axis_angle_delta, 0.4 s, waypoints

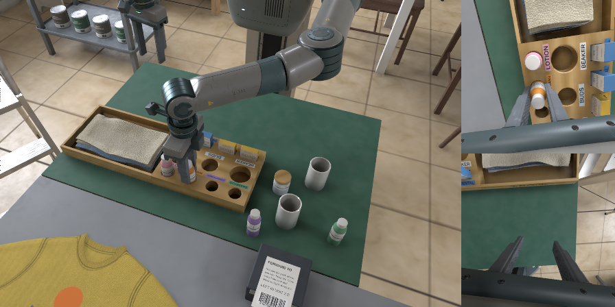R 428 -262 928, 0 0 -100, -18 -98 0, 66. L 740 17 824, 0 0 -100, -100 -4 0, 31. Camera 1239 329 1579, -61 -24 -76, -38 92 2

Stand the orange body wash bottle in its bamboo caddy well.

right position: 0.0 0.0 0.0; rotation: -0.99 -0.10 0.05 0.1
left position: -0.1 0.0 -0.3; rotation: -1.00 0.06 -0.02 0.1; gripper: 2.8
